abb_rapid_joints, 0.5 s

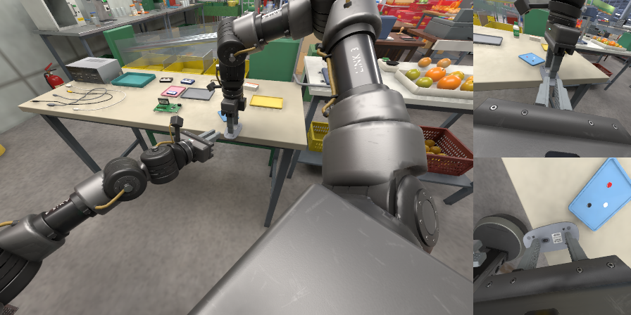R joints -46 138 34 99 -62 27 108, 520 -422 20, 1 0 -100, 51 -86 0, 50. L joints 73 -5 -84 89 -13 -21 -105, 489 -313 54, 24 -95 -20, -97 -24 0, 12. Torso joints 506. Camera 109 -56 404, 51 -48 -71, -68 -73 0
T_ROB_R: MoveAbsJ [-45.5,138.1,33.8,99.4,-62.1,27.1,107.6], vmax, fine, tool0;
T_ROB_R: g_MoveTo 49.7;
T_ROB_L: MoveAbsJ [72.6,-5.3,-83.9,89.1,-13.3,-20.8,-104.7], vmax, fine, tool0;
T_ROB_L: g_MoveTo 11.7;
Set_torso [506.2];

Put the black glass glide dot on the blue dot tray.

T_ROB_R: MoveAbsJ [-45.7,137.3,32.7,100.4,-60.9,26.0,103.2], vmax, fine, tool0;
T_ROB_L: MoveAbsJ [72.6,-5.5,-83.9,88.7,-13.3,-20.7,-104.7], vmax, fine, tool0;
T_ROB_L: g_MoveTo 49.7;
